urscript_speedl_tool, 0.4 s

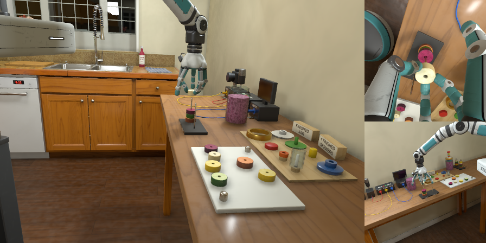R 51 194 1064, 0 100 0, 93 0 -37, 28, tips 0 -21 146, 89 -29 145, 13 18 146, -13 18 146, -88 -29 145. Camera 341, 2 30 95, 100 -5 0

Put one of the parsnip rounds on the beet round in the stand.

speedl(in_tool([0.000, 0.001, 0.042, 0.00, 0.00, 0.00]), a=5)
rq_move(234)
set_thumb([0.000, 0.000, 0.000])
set_index([0.000, 0.000, 0.000])
set_middle([0.000, 0.000, 0.000])
set_ring([0.000, 0.000, 0.000])
set_little([0.000, 0.000, 0.000])
